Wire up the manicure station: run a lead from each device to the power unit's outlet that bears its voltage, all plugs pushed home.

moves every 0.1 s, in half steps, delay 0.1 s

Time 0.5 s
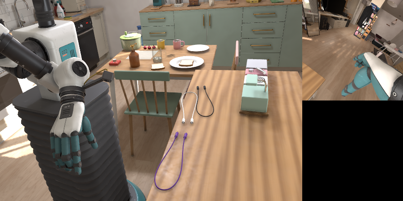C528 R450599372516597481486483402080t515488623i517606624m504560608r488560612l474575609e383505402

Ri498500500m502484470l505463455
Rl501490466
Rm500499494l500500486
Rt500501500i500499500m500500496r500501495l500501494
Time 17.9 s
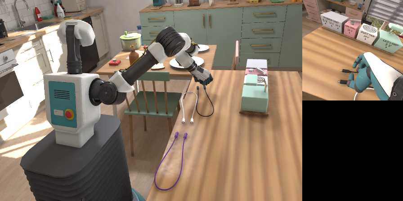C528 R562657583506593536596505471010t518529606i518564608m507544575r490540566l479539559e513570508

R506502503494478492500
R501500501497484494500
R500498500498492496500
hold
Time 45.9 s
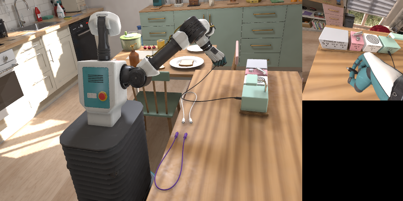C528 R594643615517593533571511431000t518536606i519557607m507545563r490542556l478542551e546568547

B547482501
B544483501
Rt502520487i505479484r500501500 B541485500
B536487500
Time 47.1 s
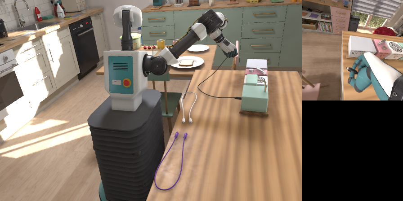C528 R616642642517593533572512431000t518536606i519557607m507545563r490543556l478542551e567568572

hold
hold
R499496499500502500500
R501498493501510501500
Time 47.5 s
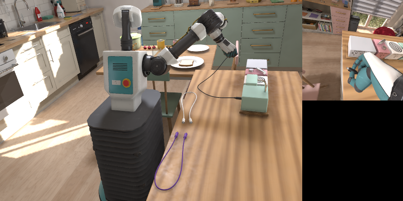C528 R616643643517593533572512431000t518536606i519557607m507545563r490543556l478542551e567568573

R507504487500522503500
R514512483500536506500
R516518480502546507500
R519520477502554507500
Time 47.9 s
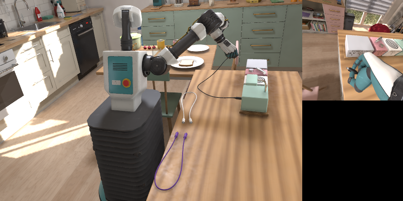C528 R619645640520593530558514420000t518536606i519557607m507545563r490543556l478542551e568569577

R519524474502560507500
R519524477502562507500
R516526480503560506500
R515524481503558506500t501520488
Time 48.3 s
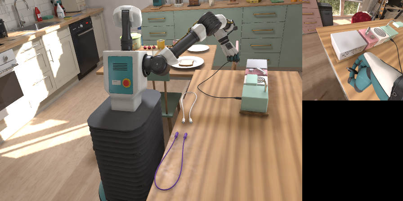C528 R623650636526594522521517404000t518536606i519557607m507545563r490543556l478542551e569575585

R514526483504556504500
R512522487503552503500
R510520490503546503500
R507516493503538503500
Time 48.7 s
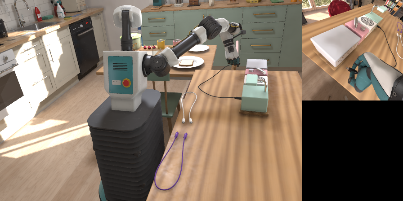C528 R626656632530594513484519403000t518536606i519557608m507545563r490543556l478542551e571581592

R505514494504530501500
R503508494503522500500
R501504496503516500500
R498500496
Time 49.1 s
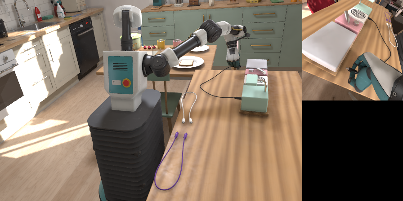C528 R628659631531595509465520409000t518536606i519557608m507545563r490543556l478542551e572585594

hold
R497496497
hold
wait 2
R504494493499498499500
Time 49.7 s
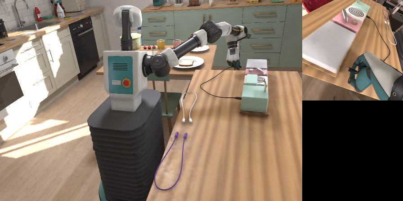C528 R628659631531595509463521409000t518536606i519557608m507545563r490543556l478542551e573586594

R511494488499496499500
R515494487499496499500
R515494490
R513494493
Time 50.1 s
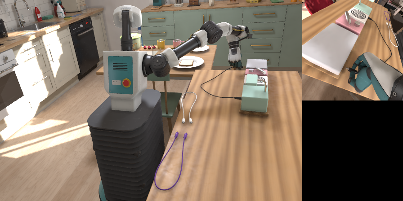C528 R631659629532594509465520408000t518536606i519557608m507545563r490543556l478542551e573587593

R508496494
R505496494
R505496494
R504494496t502519489i505479483
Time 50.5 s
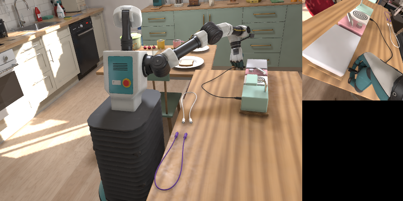C528 R633659629532594509465520408000t517536606i519557608m507545563r490543556l478542551e573588594

R506494497501502499500
hold
hold
hold
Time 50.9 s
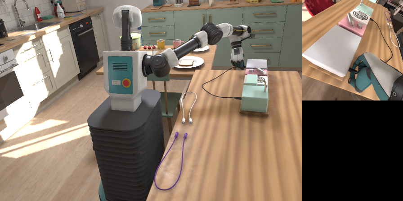C528 R634659628532594509464521409000t517536606i519557608m507545563r490543556l478542551e574588594

hold
R501496499499500499500
R506496497499502499500
R506496497500504500500
R508494497
R506494497501502499500
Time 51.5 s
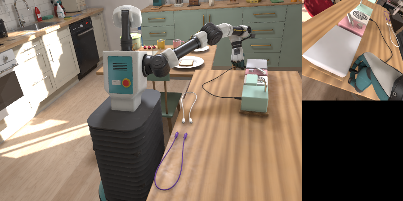C528 R634659628532594508463520409000t517536606i519557608m507545563r490543556l478542551e574590595

R506496497
hold
R506494497
R504494496500500500500
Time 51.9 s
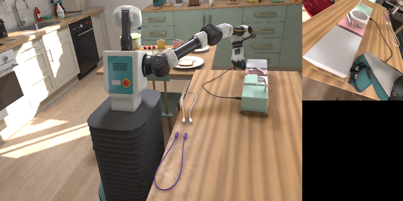C528 R635659628532594508462520410000t517536606i519557608m507545563r490543556l478542551e574590595

hold
hold
R506496497
R507496496
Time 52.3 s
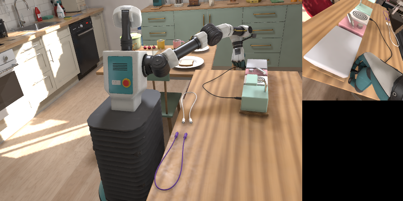C528 R635659628532594508462520410000t517536606i519557608m507545563r490543556l478542551e574590595

R507494496
R506494497
R501494499
R496494499t504519490i505479482
R493494499
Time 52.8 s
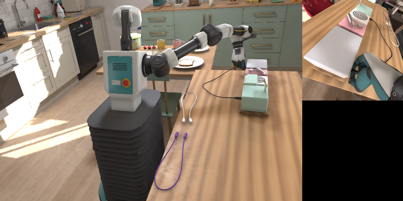C528 R635659628532594508462520410000t516536606i519557608m507545563r490543556l478542551e574590595

R492494500
R492494500
hold
hold
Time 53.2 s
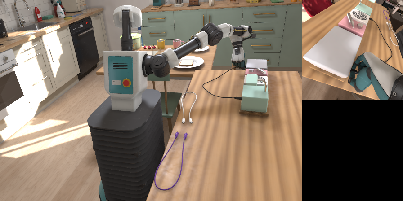C528 R635659628532594508462520410000t518536606i519557607m507545563r490543556l478542551e574589595

hold
R496494499t502514493i503484488
R496492499t501504498i501495497
Rt500499500i500501500
R496490499t499496501i499503500
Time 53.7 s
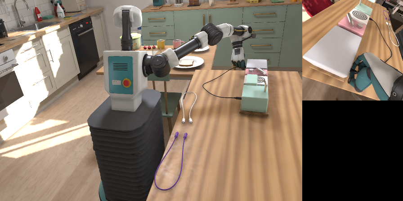C528 R635659628532594508462520410001t518535606i519557608m507545563r490543556l478542551e574589595

R496488499t499494501i499506499m500500501
R496482499t499494500i499507500m500499505r500500503l500500503
R494474497t500498499i499505500m500499506r500498506l501498505
R493464499i500501500m499500506r500499504l501498506
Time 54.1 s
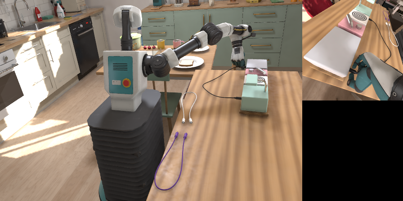C528 R635657628532594508462520410010t517529607i518564608m507544566r490543558l478542553e573588594

R492458500m499500506r500498505l500499503
R492454500m500500505l500500502
R493460499r500498503l500500502
R494468497m500500502r500500502
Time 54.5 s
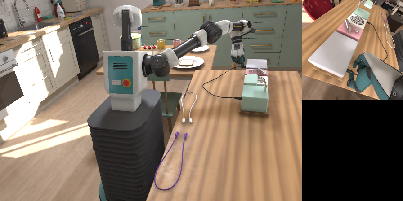C528 R634649629532594508462520410010t518530606i518565607m506543573r490540564l478540557e572585594

R494480497r500500502
Rl501499501
hold
hold
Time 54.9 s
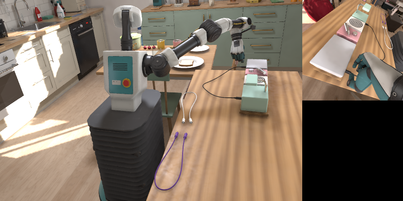C528 R633646629532594508462520410009t518530606i518564607m506543574r490540566l479539559e572584594

R478492506500504500500
R457488514501506499500
R431482523500510497500
R416478525501512496500
R406476527501514496500
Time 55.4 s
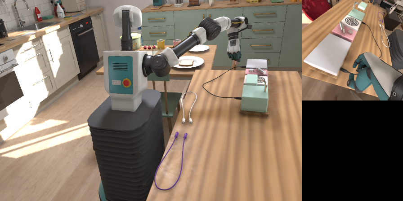C528 R624644632534594506458521412009t518530606i518564607m506543574r490540566l479539559e569578593

R407478525503514497500
R416480519503512497500
R423482515503510497500
R437482509503508497500
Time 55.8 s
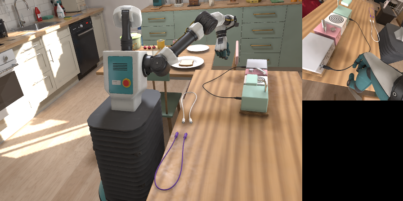C528 R608641637537593505451524416009t518530606i518564607m506543574r490540566l479539559e564570591

R449486507501508499500
R469490504
hold
R496496499
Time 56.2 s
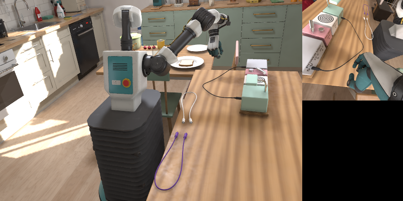C528 R599639639539592504448525418009t518530606i518564607m506543574r490540566l479539559e562568591

hold
hold
B498501497
B492503488
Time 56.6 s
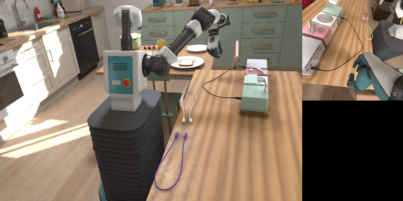C528 R599639638538592503448525418009t518530606i518564607m506543574r490540566l479539559e562568591

B483507474
B473512460
B465516448
B458519437
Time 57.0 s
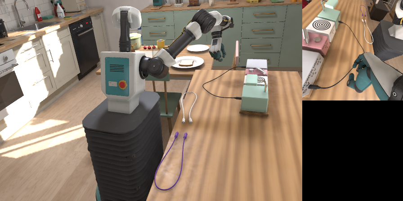C528 R599639615538592499440525424009t518530606i518564607m506543574r490540566l479539559e558567571

B454521429
B451523425
B449524421
B449524421
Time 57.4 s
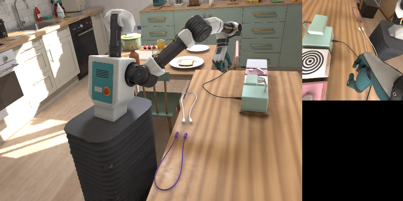C528 R592639566537592491425525439009t518530606i518564607m506543574r490540566l479539559e542567533

B451523424
B454522428
B460519438
B466515448
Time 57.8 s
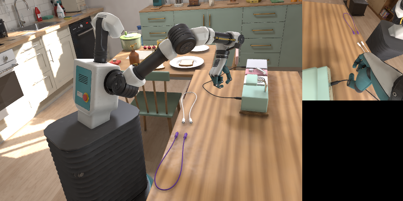C528 R575638522535592484414525455009t518530606i518564607m506543574r490540566l479539559e520568500

B473512459
B482508472
B492503487
hold
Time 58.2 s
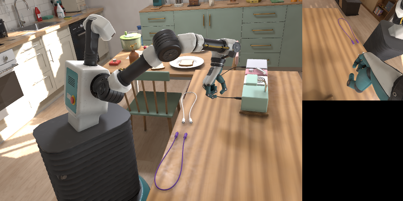C528 R565639505534592481411525463009t518530606i518564607m506543574r490540566l479539559e508568488

hold
hold
hold
hold
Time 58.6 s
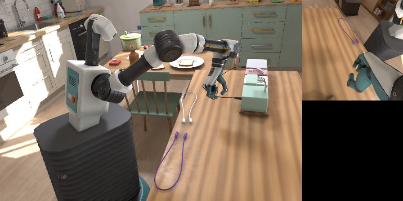C528 R566639505533592481411525463009t518530606i518564607m506543574r490540566l479539559e509568487

hold
hold
hold
hold
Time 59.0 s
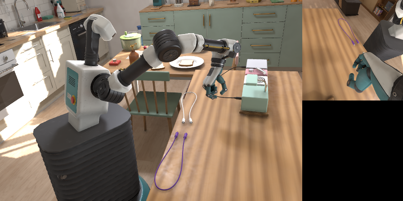C528 R566639505533592481411525463009t518530606i518564607m506543574r490540566l479539559e508568487

hold
R476504502500508503500
R453516503502518507500
R427528505502528513500
R412534505502534516500
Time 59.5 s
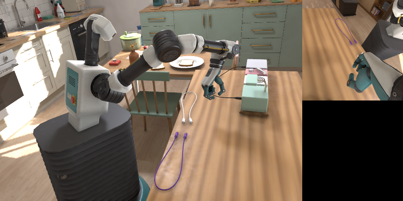C528 R560641505529593479407522470009t518530606i518564607m506543574r490540566l479539559e508568484

R398540509502538518500
R397544510502540518500
R404544508502540518500
R417540509502536516500
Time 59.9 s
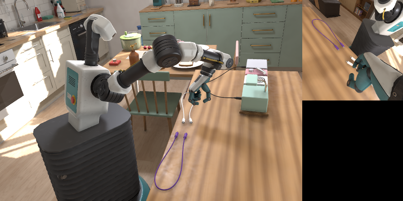C528 R541650507512596475401511495009t518530606i518564607m506543574r490540566l479539559e508572475

R431534509502530513500
R444528507500524511500
R456522506502518510500
R469514504502514507500
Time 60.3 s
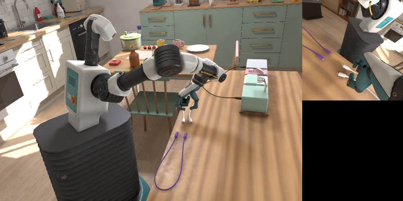C528 R528657509499597474401503514009t518530606i518564607m506543574r490540566l479539559e508578468

R483506503
hold
hold
R497496500500500500500
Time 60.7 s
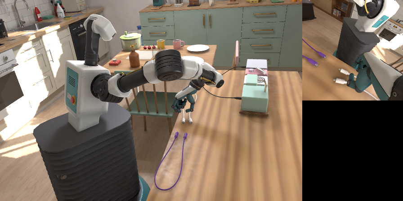C528 R525659509495597475402500519009t518530606i518564607m506543574r490540566l479539559e508579467

hold
R495502490
R491512478
R488524469500498500500
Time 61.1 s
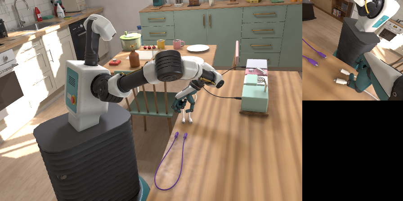C528 R524660507495597475402500519009t518530606i518564607m506543574r490540566l479539559e508582464

R488532475
R485532486
R480526498
R479518502
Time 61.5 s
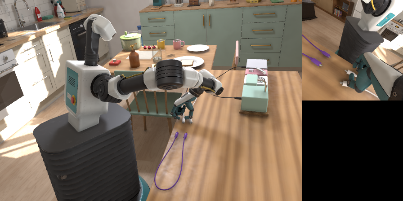C528 R522667504495597475402500518009t518530606i518564607m506543574r490540566l479539559e508587460

R484512502
R492512500
Rt499499501
Rt498498501
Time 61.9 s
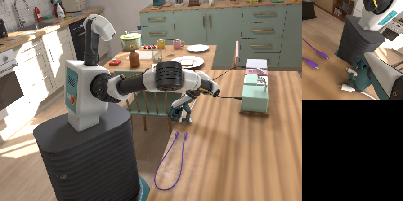C528 R520669504496597475402501518009t518530606i518564607m506543574r490540566l479539559e508588460

hold
Rt499499501
Rt500500501
Rt500504500i500496500
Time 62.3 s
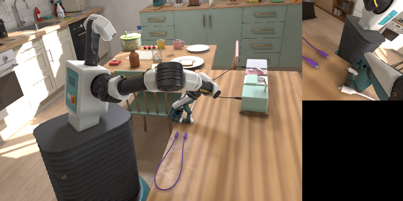C528 R520669504496597475402500518009t518530606i518564607m506543574r490540566l479539559e508588460

R497496500
R494494500t500504500i500495500
Ri501495500
Rt500502500i501495500
